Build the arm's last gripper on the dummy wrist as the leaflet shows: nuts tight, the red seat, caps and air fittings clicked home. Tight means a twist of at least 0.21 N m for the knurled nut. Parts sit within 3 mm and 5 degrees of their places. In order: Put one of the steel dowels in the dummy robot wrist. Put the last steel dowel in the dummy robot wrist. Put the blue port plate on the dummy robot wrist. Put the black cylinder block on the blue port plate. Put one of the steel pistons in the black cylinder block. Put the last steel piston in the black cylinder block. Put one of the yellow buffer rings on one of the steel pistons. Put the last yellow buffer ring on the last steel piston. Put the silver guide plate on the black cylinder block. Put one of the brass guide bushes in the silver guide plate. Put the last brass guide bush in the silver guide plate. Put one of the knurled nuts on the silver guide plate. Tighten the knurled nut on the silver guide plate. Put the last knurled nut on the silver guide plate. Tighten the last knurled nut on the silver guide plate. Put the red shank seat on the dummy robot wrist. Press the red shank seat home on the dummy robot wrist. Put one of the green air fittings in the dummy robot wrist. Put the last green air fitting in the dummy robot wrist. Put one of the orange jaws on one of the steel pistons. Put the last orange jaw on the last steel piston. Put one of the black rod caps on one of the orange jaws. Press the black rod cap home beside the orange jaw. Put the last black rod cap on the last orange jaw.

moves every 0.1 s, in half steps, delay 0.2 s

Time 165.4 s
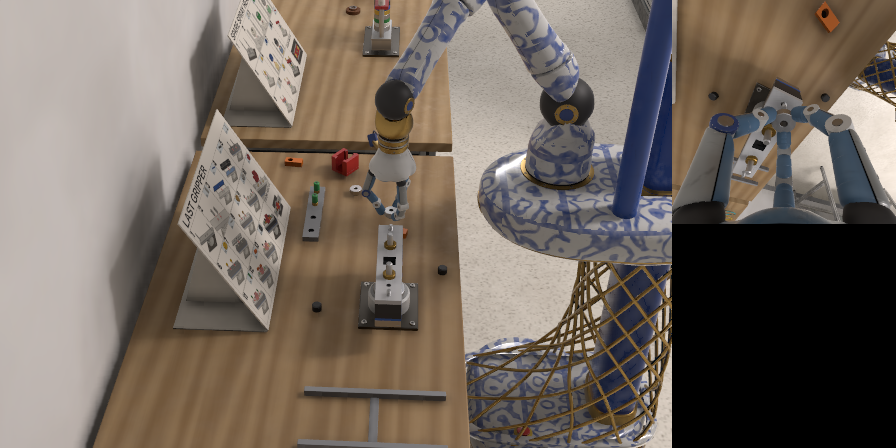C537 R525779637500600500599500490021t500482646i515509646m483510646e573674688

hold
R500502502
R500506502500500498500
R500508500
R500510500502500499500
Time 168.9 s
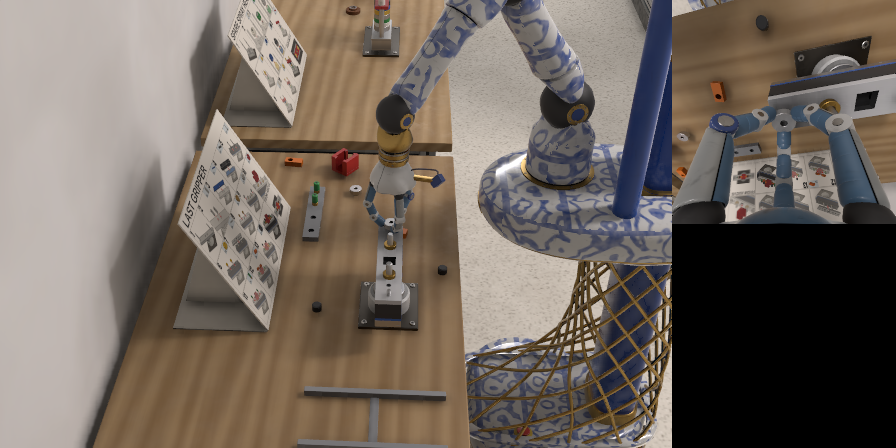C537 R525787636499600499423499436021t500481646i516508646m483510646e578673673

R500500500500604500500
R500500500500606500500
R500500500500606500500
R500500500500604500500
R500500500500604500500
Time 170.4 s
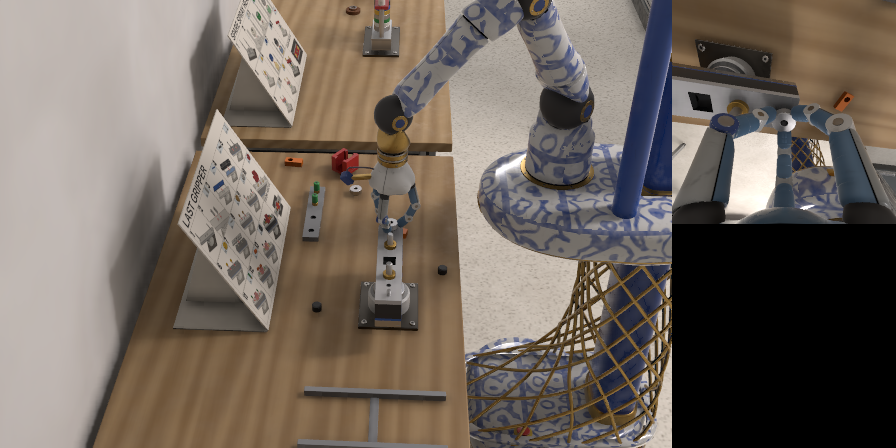C537 R525787637500600500542500591021t500481646i517508647m484510646e585673659

R500500498500500500500t500511495i486492493m511492494
R500500498500502500500t500504498i495497498m504497498
R502500499500496500500t500499500i501500500m500501500
R502500499500458500500t500498500m499500500
R500500500500416500500t500498500i501500500m498501500
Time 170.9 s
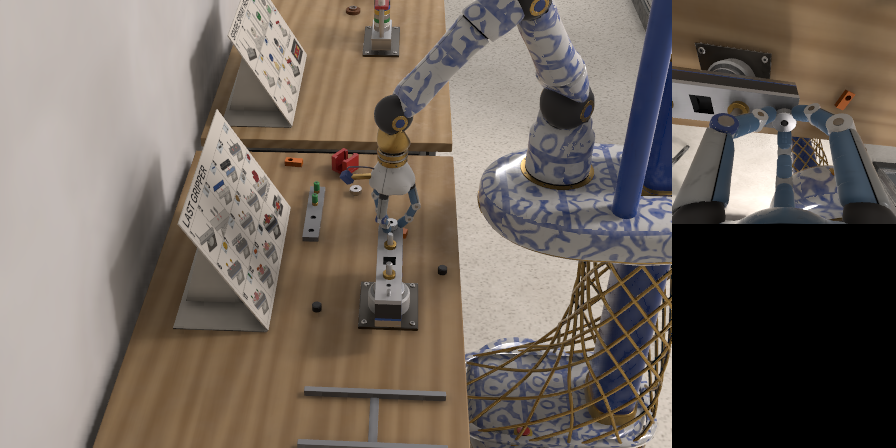C537 R525787636500600500544500590023t500481646i517509647m483511646e585673658

R500500500500396500500t500498500i501500499m498501500
R500500500502392500500t500498500i502500499m498502500
R500500500502392500500m499501500
R500500500500392500500i501500500m500500499
R500500500500392498500i501501500m500499500
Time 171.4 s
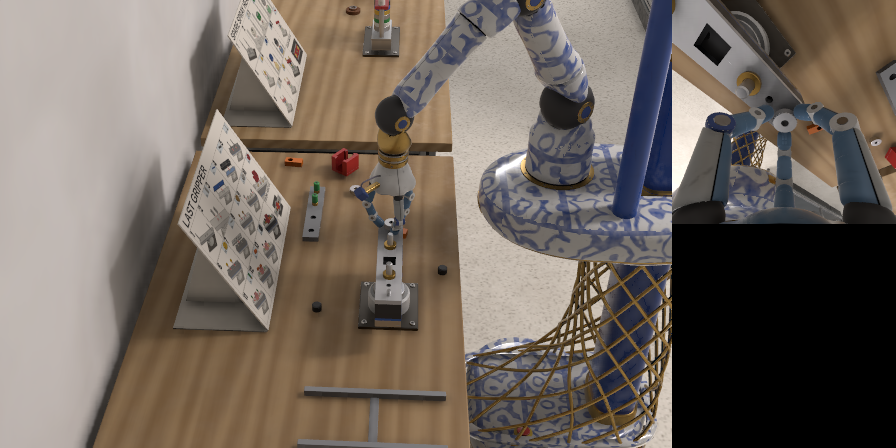C537 R525787636500600501465499594029t500478646i520510647m481512646e583673662

R500500502500392498500t500499500m499500500
R500500502500394500500m499500501
R500500500500394500500i500501500
R500500500500392500500
R500500500500392500500
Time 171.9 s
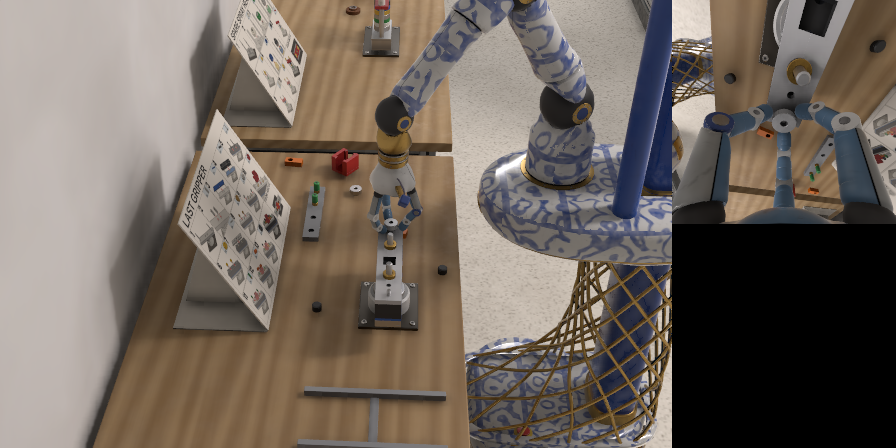C537 R525787637500600500402500522031t500477646i521511647m480512646e580673667

R500500500500392500500
R500500500502392500500
R500500500502392500500
R500500500500394498500
R500500500500394498500
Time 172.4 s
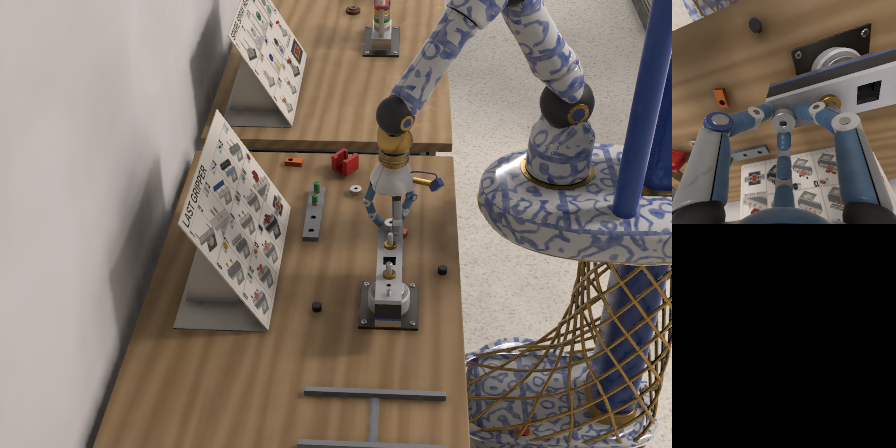C537 R525787636499600500429500429031t500476646i521512647m480512647e578673672

R500500500500392500500
R500498500500392500500
R500498502502392500500
R500500502502392500500
R502502500500392500500
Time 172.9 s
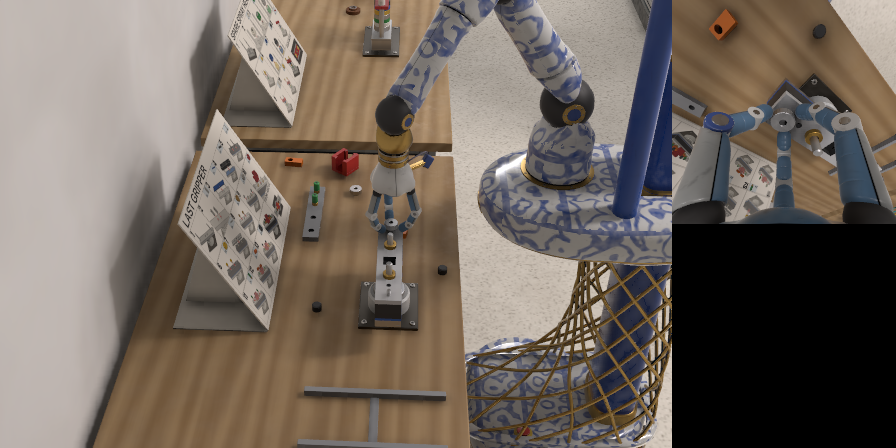C537 R525787636500600500521500402031t500476646i521512647m480512647e575674678

R500500500500394500500
R500500500500394498500
R500500500500392498500
R500500500500400500500
R500500500500438500500
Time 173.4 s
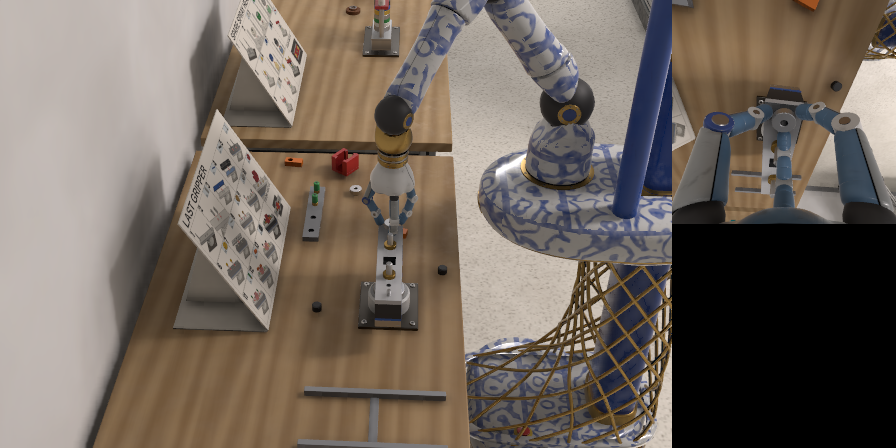C537 R525787636500600500594499465031t500476646i521512647m480512647e571676684

R500500500500476500500
hold
hold
R502500500500506500500t500502500i498499500m502499500
R502500500500508500500t500505500i496498500m504497500
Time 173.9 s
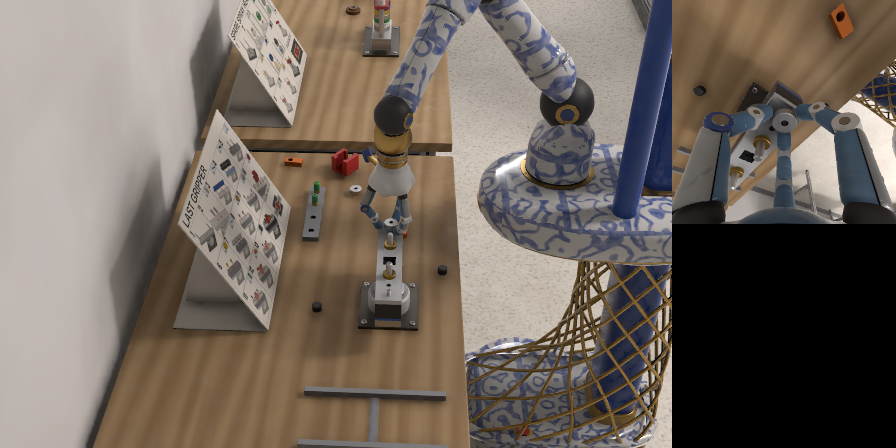C537 R525787636500600500600500503031t500476646i521512647m480512647e568678688

R500500500500510500500m504497500
R500500500500516500500t500502500i496498500m504497500
R500500500500550500500i498499499m502499499
R500500500500586500500t500506497i492495496m508495496
R500500500500602502500t500512494i485492492m514491492
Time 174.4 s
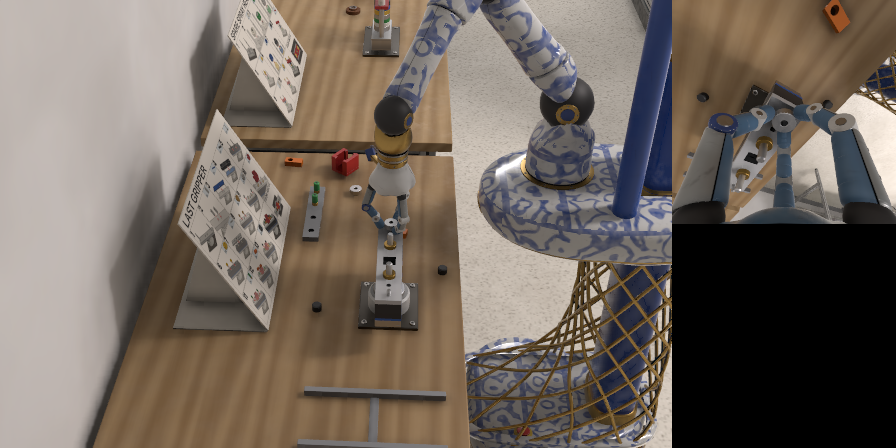C537 R525787636500600500600499490025t500479647i518510647m483510647e569678687

R500498500500606502500t500515493i482491490m517489490
R500498500500606500500
R500498500498606500500
R502498500498606500500m515489491
R502498500500604500500
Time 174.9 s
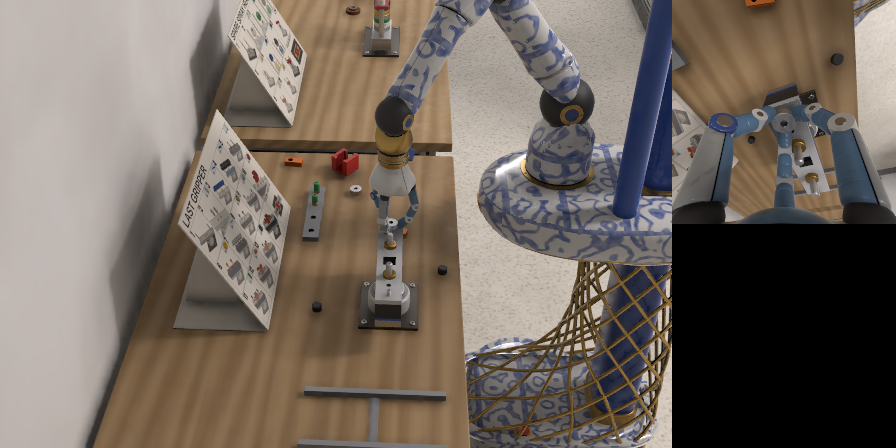C537 R525788636500600500550500414022t500481646i517509646m485510646e573675681

R502498500500604500500
R502498500500606500500
R500496498500606500500
R500496498500606500500
R502498499500606500500i482493491m515488491
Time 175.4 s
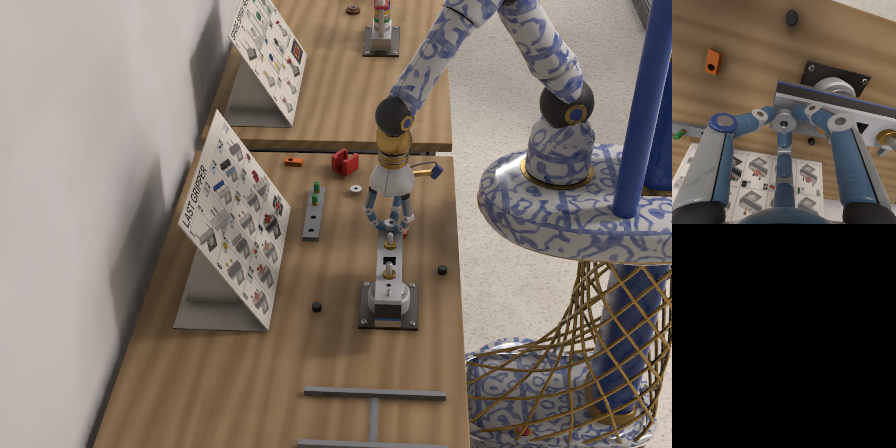C537 R525788637500600500456500410022t500481646i517509646m484510646e576673675

R500498498498606501500
R500498498498604501500
R500498500500604500500
R500498500500606500500
R500498498500606500500
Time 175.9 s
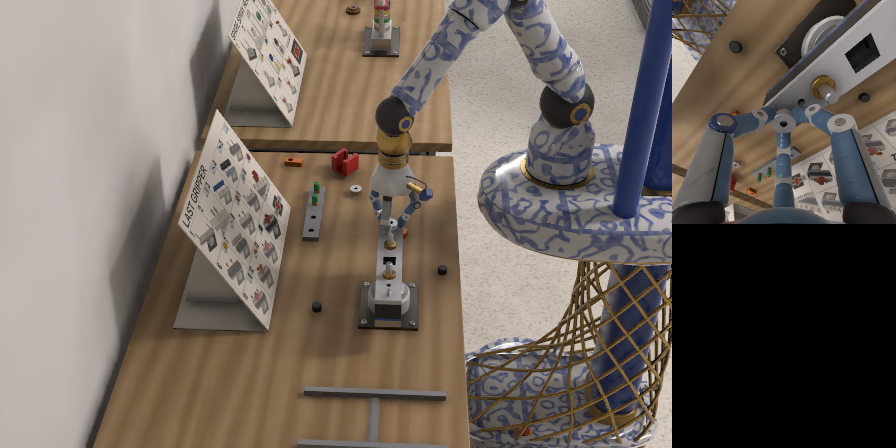C537 R525788637500600500401500486022t500481646i516510646m483509646e579673670

R500498498500606500500
R500498498500606502500
R500498498500606502500
R500498500498604500500t500513494i484491491m517488489
R500498500498604500500
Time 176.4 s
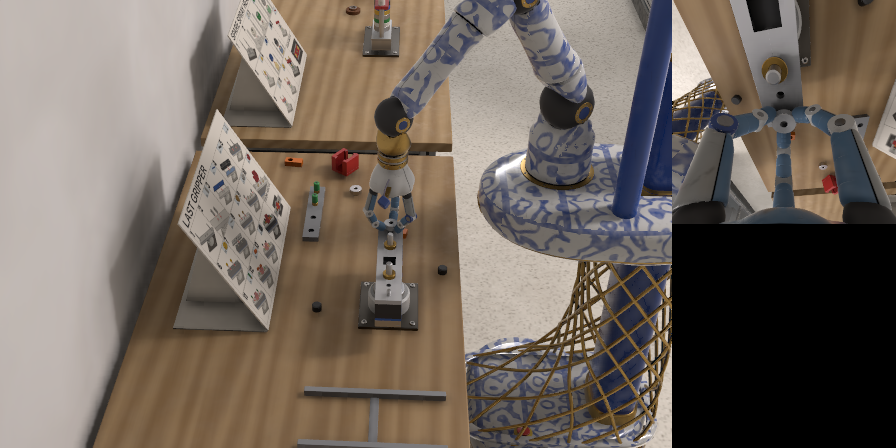C537 R525788637500600501434499575022t500481646i516510646m483509646e581673664

R500498500500606500500
R500498498500606500500
R500496498500598500500
R500496498500562502500
hold
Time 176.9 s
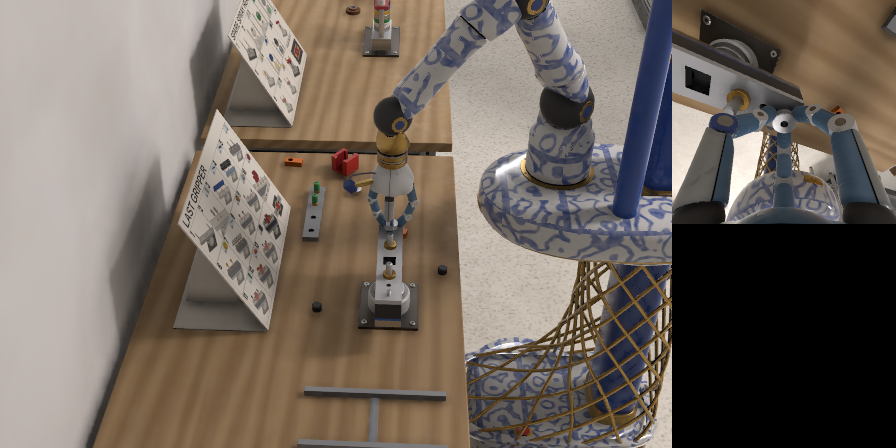C537 R525788637501600500524500597022t500481646i517510646m484510646e584674660

R500496500500504500500
hold
hold
R500498500500502500500t500510496i487493494m512490493
R500498500500498500500t500503499i495498498m504497498
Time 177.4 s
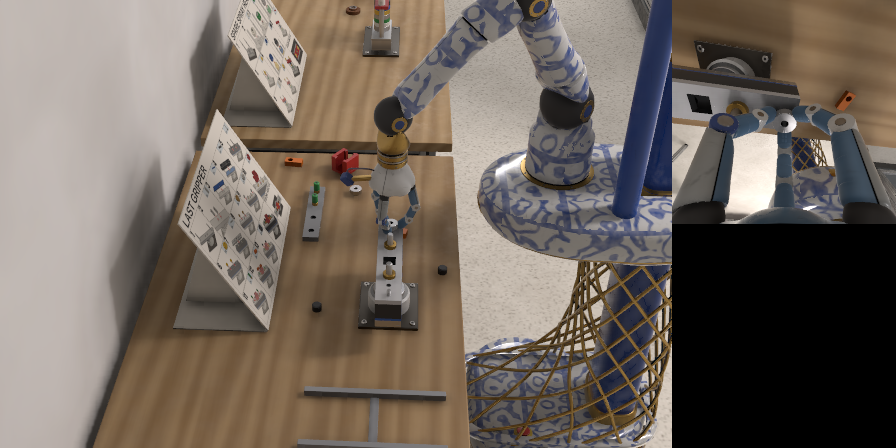C537 R525788637501600500543500590022t500481646i517510646m484510646e585674658

R500496498500458500500t500499500i501500500m499500500
R500498500502416500500t500499500i501501500m499501500
R500498500502394500500t500498500i501500500m499501500
R500500500500390500500t500498500i501500500m499501500
R500500500500390500500
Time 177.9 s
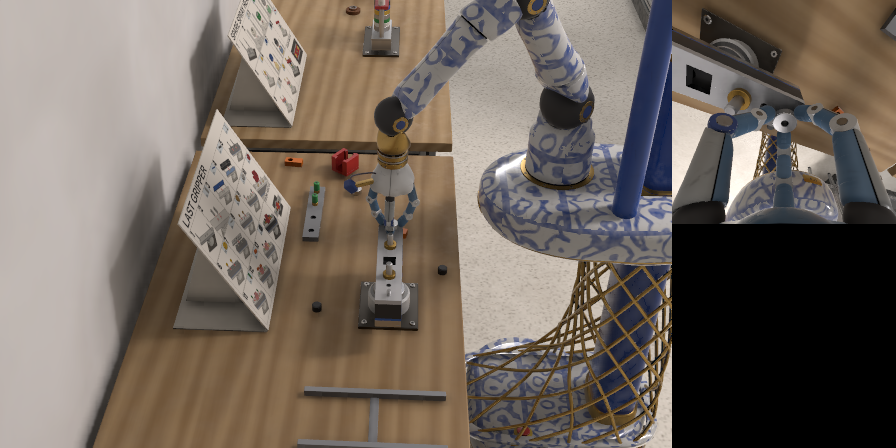C537 R525788636500600501504499600026t500480646i518511647m482511647e584673659

R500500500500392500500i501500499m500501499
R500500500500392500500m500500499
R500500502500390500500
R500500502500390500500
R500500500500392498500
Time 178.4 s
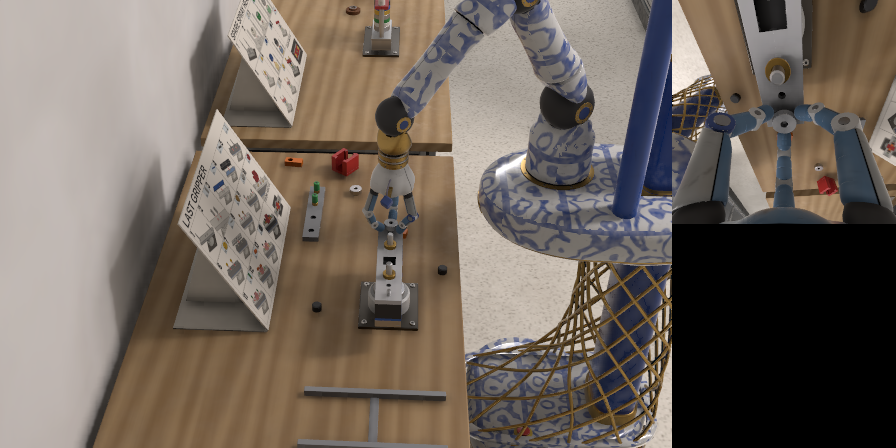C537 R525788636500600500417500556029t500478646i520511646m480512646e581673665

R500500500502392499500t500499500i500500501
R500500500502390500500m499501501
R502500500500390500500t500499500i501500501
R502498500500392500500t500499500
R500500500500392500500
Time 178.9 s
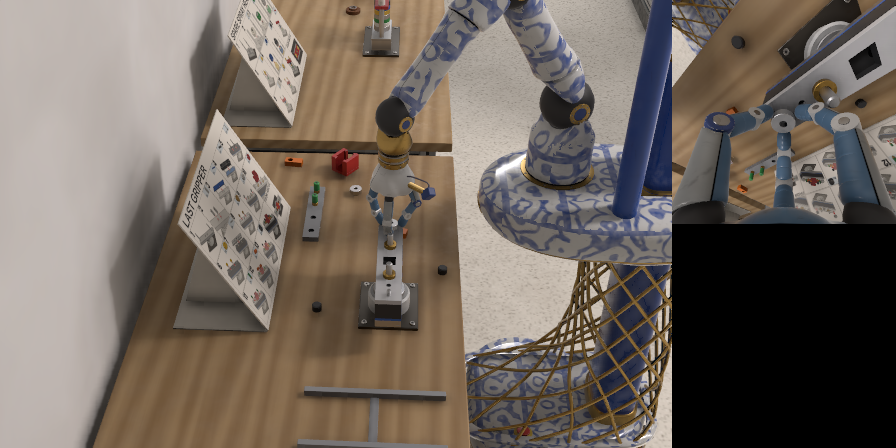C537 R525788636499600501409500459030t500477646i520511646m480512646e579673670

R500500500500390498500i500501500
R500500500500390498500
R500500502500392500500
R500500502502392500500
R500500500502392500500
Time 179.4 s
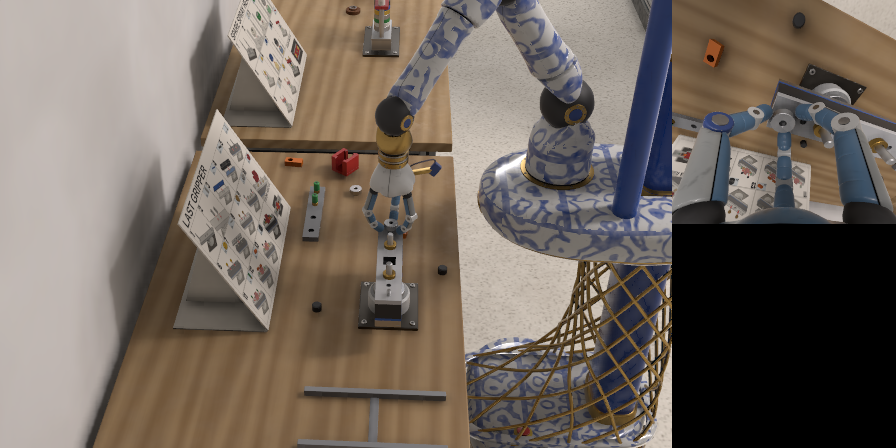C537 R525788636500600500487500401031t500476646i520512647m480512647e576674676

R500500500500390500500
R500500500500390500500
R500500500500392500500
R500500500500392500500
R500500500500392500500
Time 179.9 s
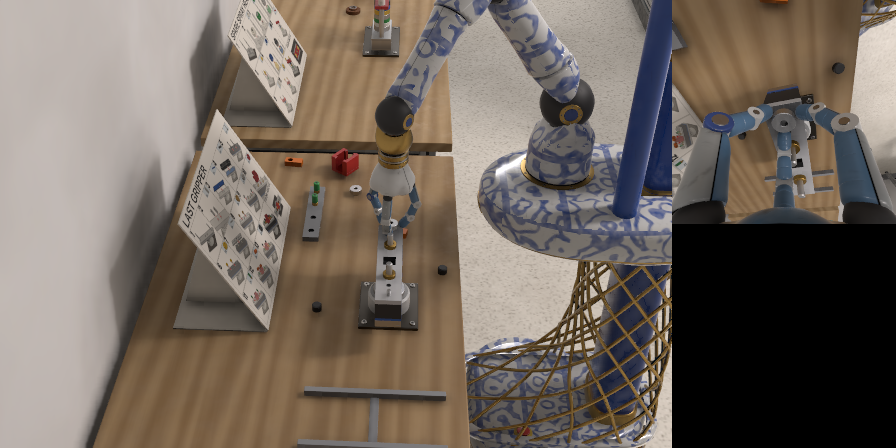C537 R525788636500600500577500436031t500476646i520512647m480512647e572675682

R500500500500398500500
R500500500502436500500
R500500500500476500500
hold
hold
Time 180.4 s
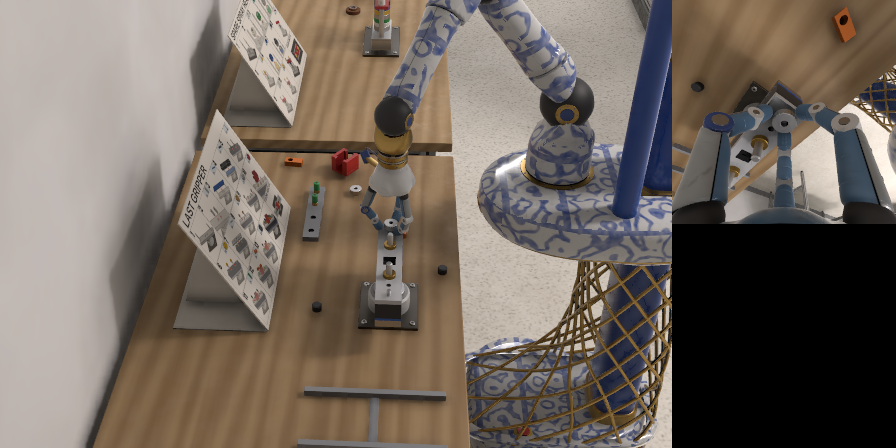C537 R525788636500600500600500510031t500476646i520512647m480512647e568678688

R500500502500504500500t500502500i498498500m502498500
R500498500500508500500t500505500i496497500m504497500
R502498500500510500500i496497500m505497500
R502500500500518500500t500505500i498499500m505497500
R500500500500550500500t500501500i498499499m502499499
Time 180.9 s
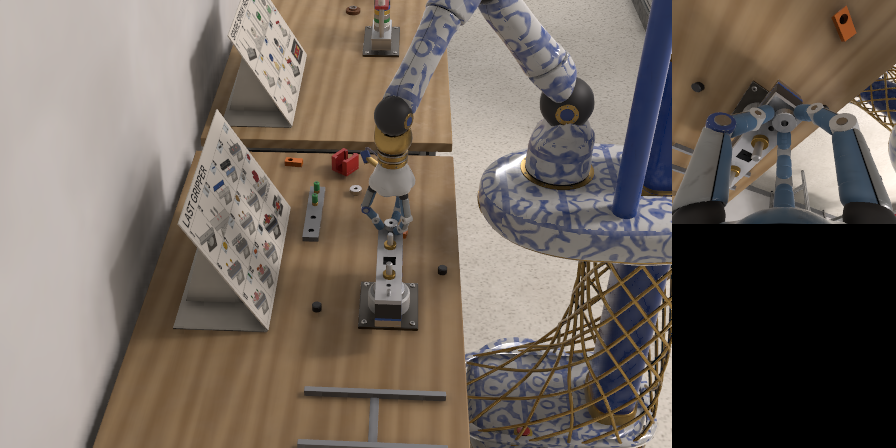C537 R525787636500600499600500507026t500479646i519511647m482510647e568678688

R500500500500586500500t500506497i491496496m507495496
R500500500500604500500t500511495i484492492m513491492
R500500500500606500500t500515493i480490490m517489490
R500498500500606500500t500514493i482491490
R500498500500608500500
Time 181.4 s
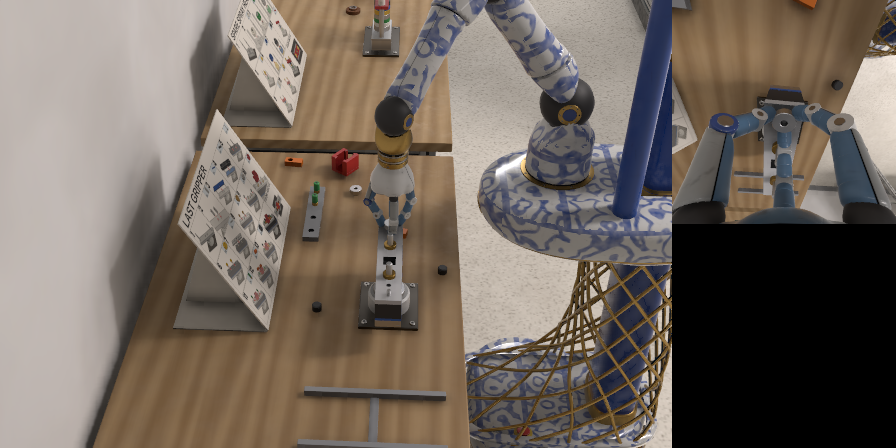C537 R525788636500600499583500445022t500481646i517509646m484510646e571676684

R502498500500608500500
R502498500500606500500
R500498500500606500500
R500498500500608500500
R502498499500606502500
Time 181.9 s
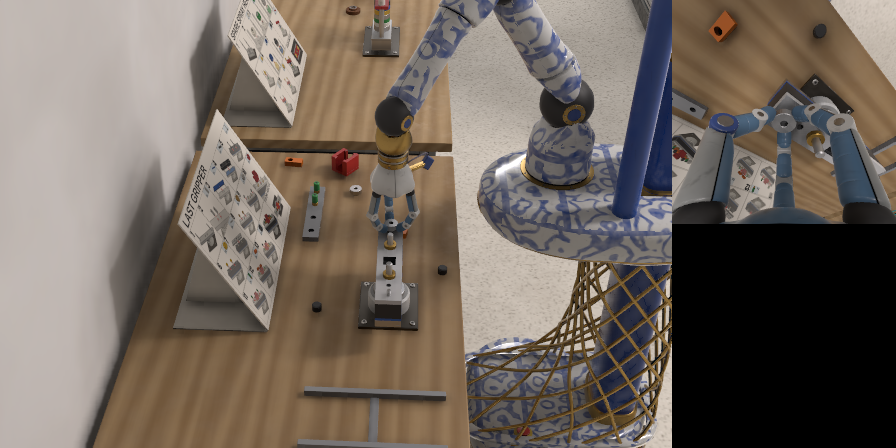C537 R525788637500600500500500400021t500481646i517509646m484509646e575674677

R502498499500606502500
R500498498498606500500
R500498498498606500500
R500498498500608500500
R500498498500608500500
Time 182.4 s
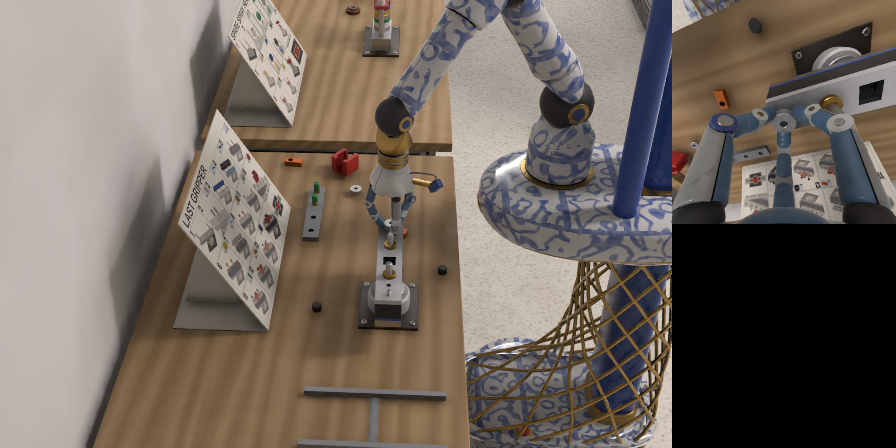C537 R525788637500600500416500445021t500481646i516509646m484509646e578673672

R500498498500606502500
R500498498500606502500i483491491m517489490
R500498498498606500500
R500498498498608500500
R500498498500608500500
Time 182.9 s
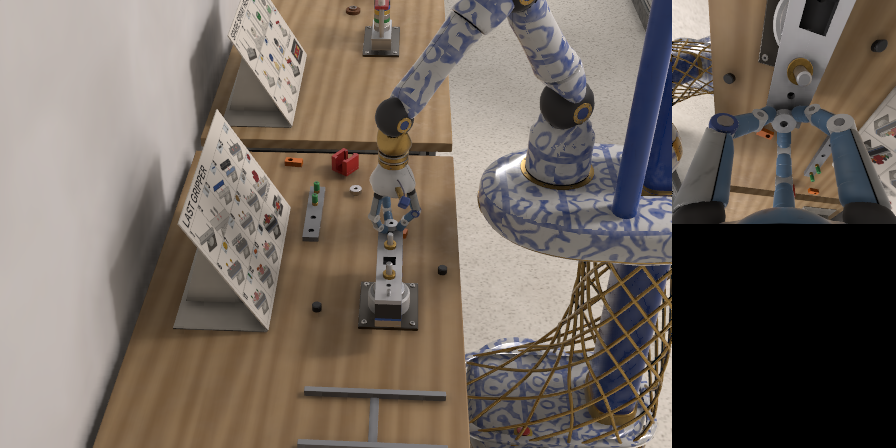C537 R525788637500600501409500541021t500481646i516509646m484509646e580673666

R500498498500606500500
R500498498500606502500
R500498498500606502500
R500498500500606500500
R500498500500600500500
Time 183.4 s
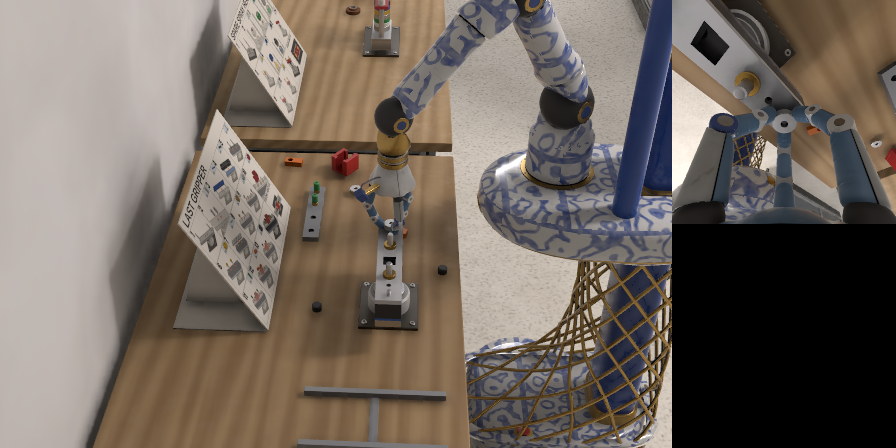C537 R525788637500600500484500599021t500482646i516510646m484510646e583673661

R500498498500564500500
hold
Rm516488490
hold
R500498500500500500500t500510496i487492493m512490493
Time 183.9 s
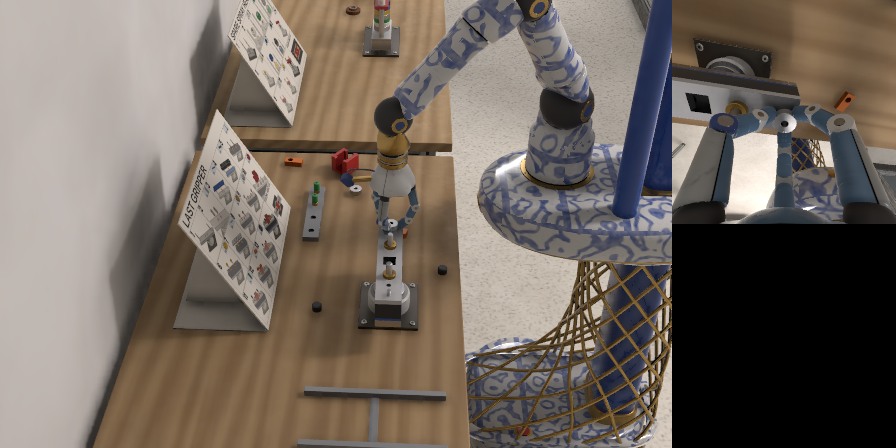C537 R525788636501600500541500591021t500482646i517510647m484510646e585674658

R500498500500502500500t500503499i495497498m504497498
R500498500500496500500t500499500i501500500m500501500
R500498500500458500500i501501500m499501500
R500498500500416500500t500498500i501501500m499501500
R500498500500396500500t500498500i502500500m498501500
R500500500500392500500i502500499
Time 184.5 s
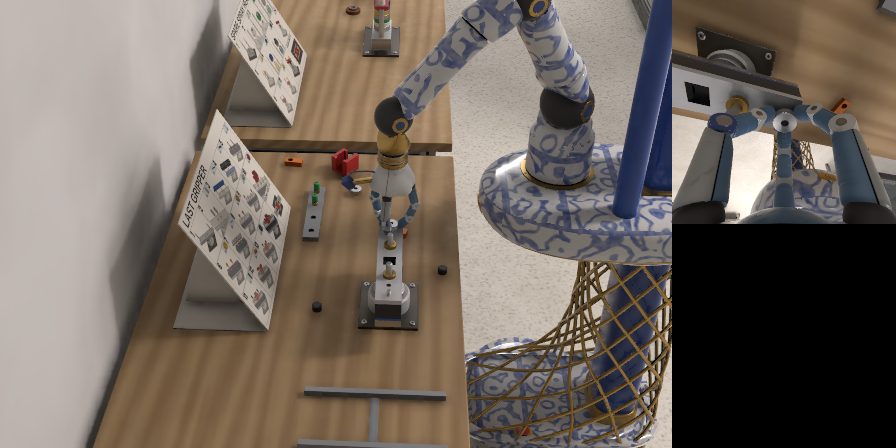C537 R525788636501600500522500598026t500480646i519511647m482510647e584674658

R500500500500390500500
R500500500500390500500i500501500
R500500502500392500500
R500500500500392500500i500501500m499501499
R500500500500392500500
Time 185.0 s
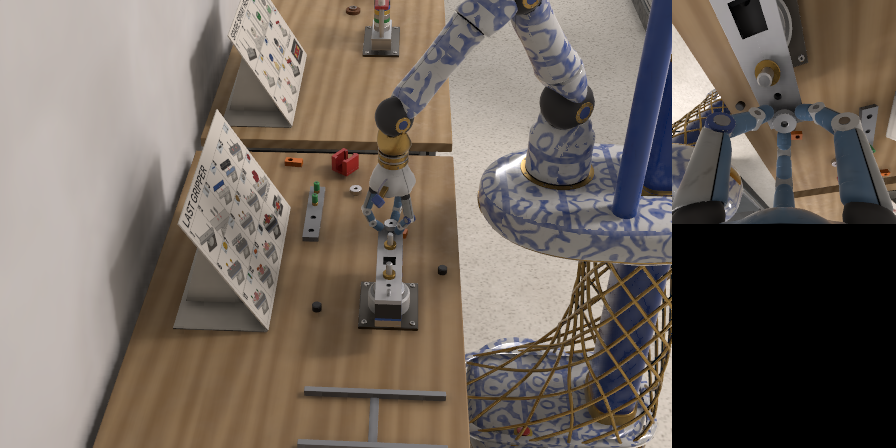C537 R525788636500600500429500571029t500478646i520512647m481511647e582673664

R500500500502392500500
R500500502502392500500t500499500m499500500
R500500502500390498500
R500500500500390498500t500499500
R500500500500392500500t500499500
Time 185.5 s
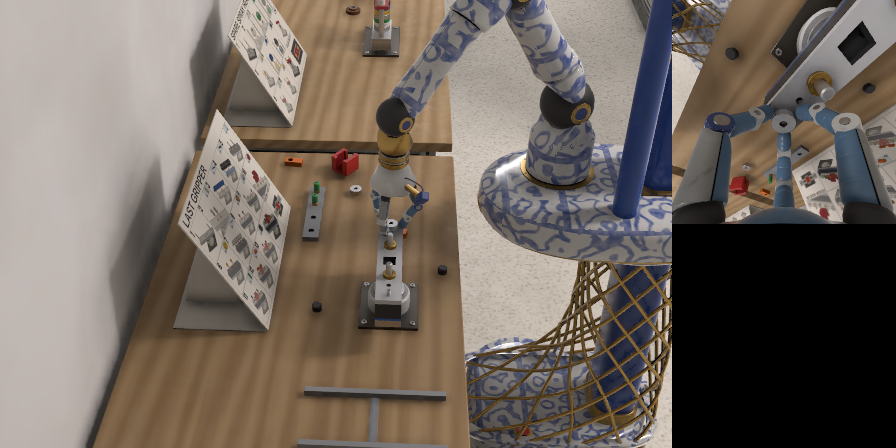C537 R525788636499600501402499478031t500477646i520512646m480512646e579673669

R502500500500392500500
R500500500500392500500
R500500500502392500500
R500498500502390500500
R500498500500390500500
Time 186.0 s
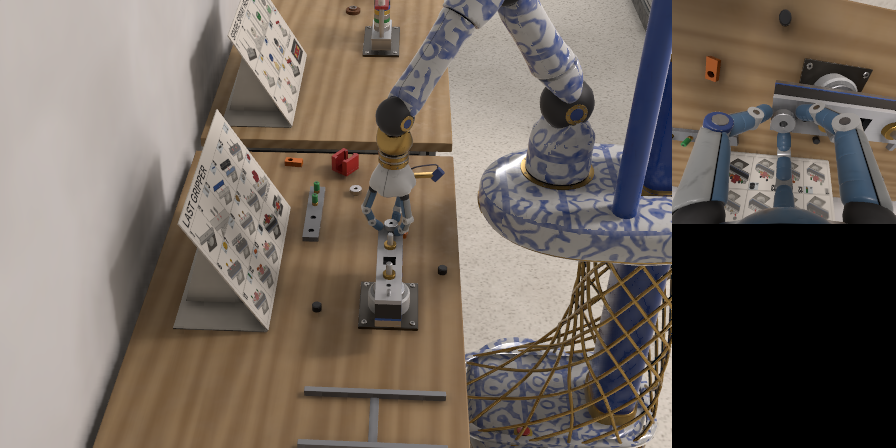C537 R525788636499600500467499406031t500476646i520512646m479512646e576673674

R500500500500392498500
R500502502502392499500
R500500500500392500500
R500500500500392500500
R502500500500390500500
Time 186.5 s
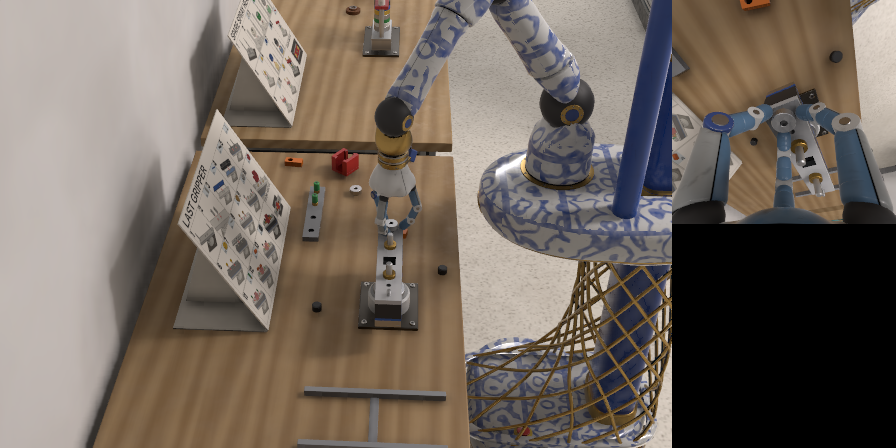C537 R525788636500600500563500422031t500476646i520512646m479512646e573675680

R500500500500390500500e479514534
R500500500500400500500
R500500502500436500500
R500500500
hold
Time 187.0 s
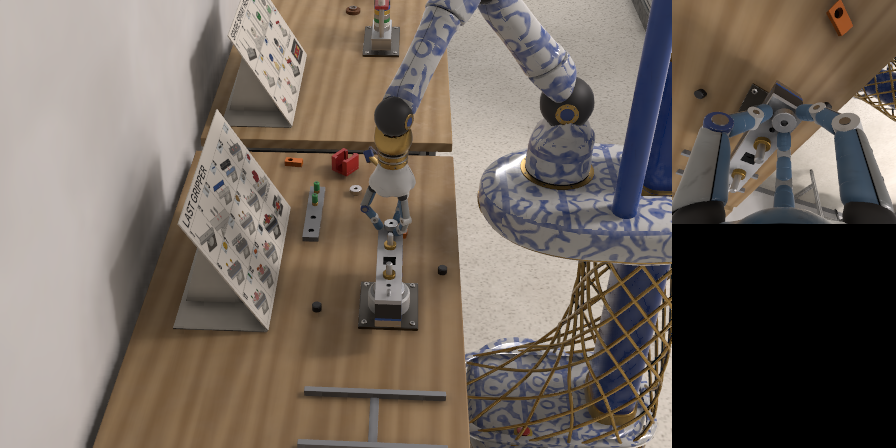C537 R525788636500600500600500506031t500476646i520512646m479512646e568678688

hold
R500500500500504500500t500502500i498498500m501499500
R500500500500508500500t500504500i496497500m503498500
R500500500500510500500t500504500
R500498500500516500500t500504500i496497500m503498500
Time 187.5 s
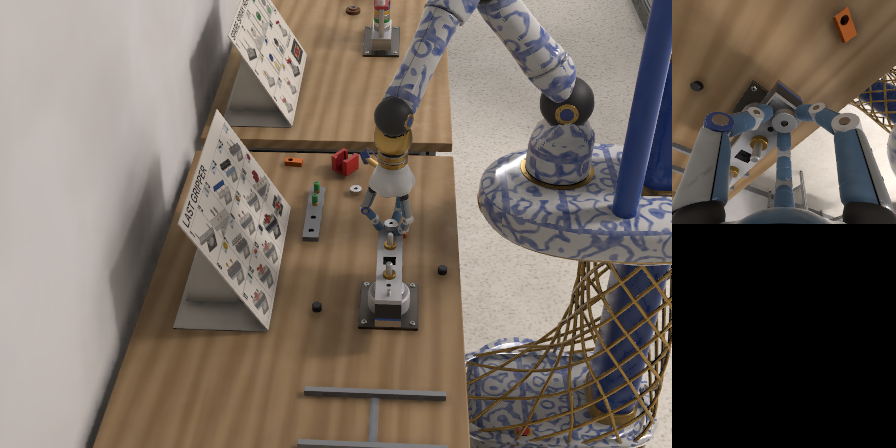C537 R525788636500600500600500508030t500477646i520512646m480511646e567679689

R500498500500550500500t500499500i501500500m503498501
R500500500500586500500t500499500m503498501
R502500500500604500500t500504499i494498498m503498499
R500500500500606500500t500510496i486493494m509494494
R500498500500606502500t500515493i482490490m515491490
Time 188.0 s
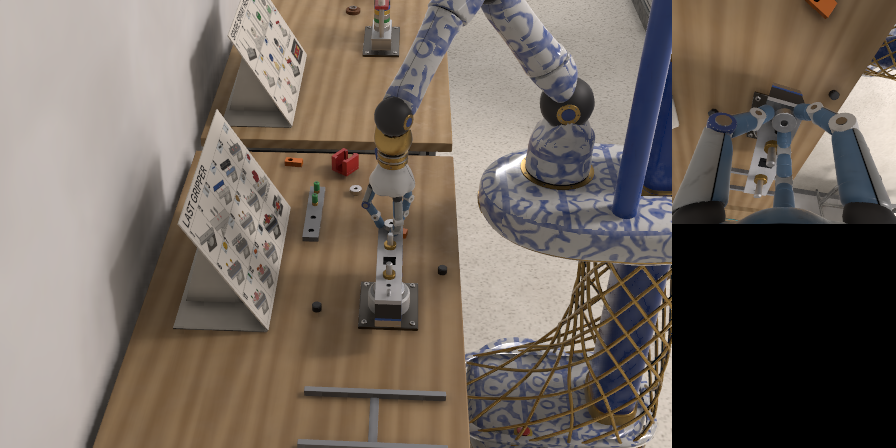C537 R525788636500600500593500463026t500478647i519510647m483510647e569677686

R500498500500606502500t500515493i482490490m515490490
R500498500500606500500
R500498500498606500500i483490491
R500498500498606500500
R500496500500606500500
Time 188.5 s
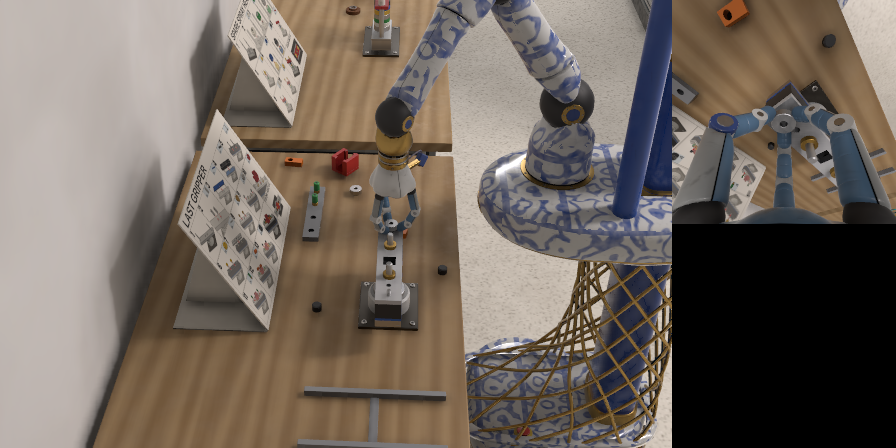C537 R525788636500600500520500402021t500481646i516509646m484510646e573675679

R500498500500606500500
R500498500500608500500
R502496500500608500500
R500498498500606502500m514489491
R500498498500606502500
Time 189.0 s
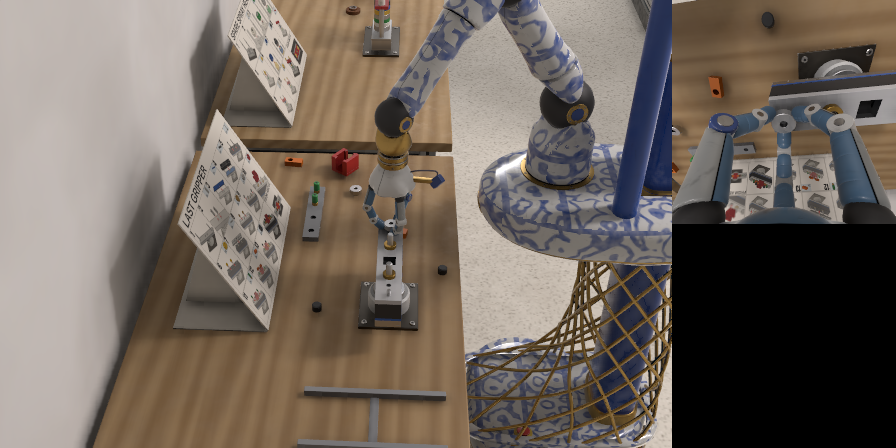C537 R525788637500600500429500430021t500481646i516509646m484510646e576674673

R500496500500606500500
R500498500500606500500
R502498500500606502500
R502496500500606502500i485489491
R500496498498606500500
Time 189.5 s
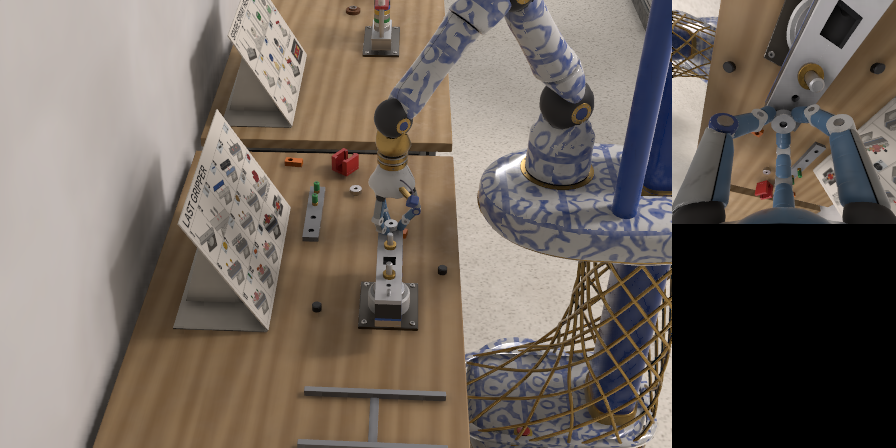C537 R525788636500600501402500521021t500481646i515509646m483509646e579673668

R500498498500606500500
R502498499500608500500
R502496499500606500500
R500496498500606500500
R500496498500606500500
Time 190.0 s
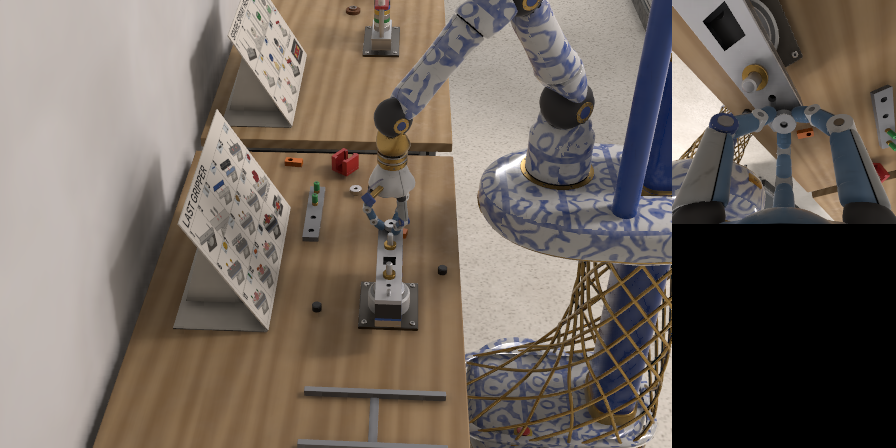C537 R525788637501600500464500593021t500481646i516509646m484510646e582673663

R500496498500600502500
R500496498500562500500
R500496498500522500500
Rt500513494i484488490m514487490
hold
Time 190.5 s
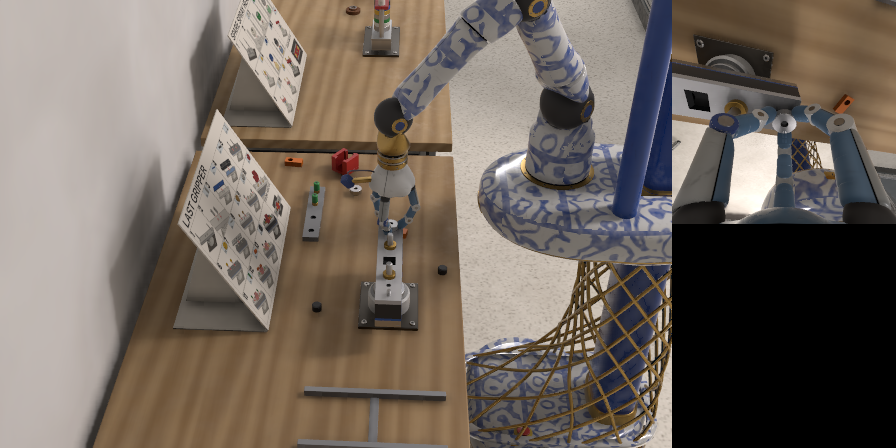C537 R525788637501600500539500592021t500482646i517509646m484510646e584674658

R500496498500500500500t500510495i487491493m511490493
R500496498500502500500t500503499i495497498m504497498
R500496498500498500500t500499500i500501500m499500500
R500496500500462500500t500499500i501501500m499500500
R500498500500422500500t500498500m498500500
R500500500500402500500t500498500i501500500m498501500
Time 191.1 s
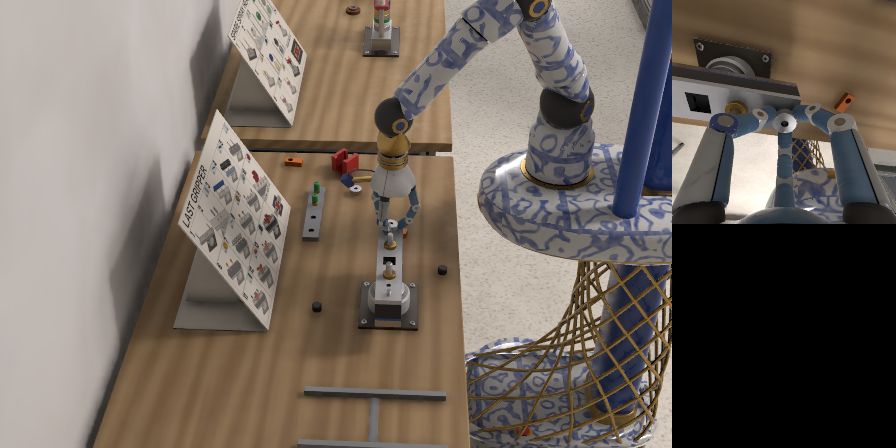C537 R525788636500600500540500592024t500481646i518510647m483511646e584674658

R500500500500398500500t500498500i501500500
R500500500502398500500i501500499
R500500502502398500500
R500500502500398500500i501500500
R500500500500398498500
